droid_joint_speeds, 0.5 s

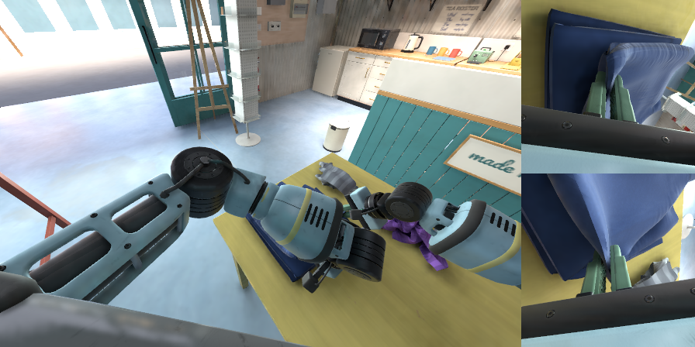R joints 76 52 -66 105 66 -57 96, 543 -202 879, 38 39 -84, 61 57 55, 8. L joints 107 -14 -109 88 69 -100 58, 406 -66 878, 38 38 -84, 61 58 54, 7. Torso joints 450. Base. Head 9 43. Camera 170 12 1369, 72 11 -68, 15 -99 0

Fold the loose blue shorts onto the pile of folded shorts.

[-0.10, 0.12, 0.00, 0.07, -0.02, 0.10, -0.03, 0.94, -0.09, -0.11, -0.03, -0.09, -0.04, -0.01, 0.05, 0.96, -0.003, 0.000, 0.000, 0.000, 0.00, 0.00]
